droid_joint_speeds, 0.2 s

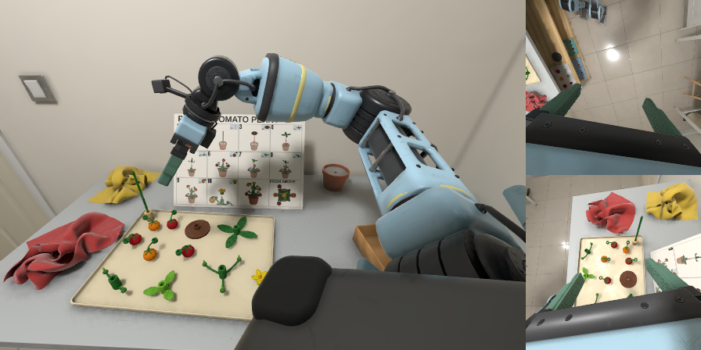R joints 150 71 -102 106 -76 68 -1, 548 -333 238, 46 34 -82, 60 -80 0, 110. L joints 19 138 38 90 139 -104 28, 412 339 412, 0 0 -100, 0 100 0, 110. Torso joints 361. Base. Head -60 32. Camera 175 -78 464, 42 -74 -53, -87 -50 0

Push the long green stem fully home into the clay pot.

[-0.09, 0.32, -0.10, 0.37, -0.82, -0.31, 1.10, 0.00, 0.00, 0.00, 0.00, 0.00, 0.00, 0.00, 0.00, 0.00, 0.000, 0.000, 0.000, 0.00, 0.00, 0.00]
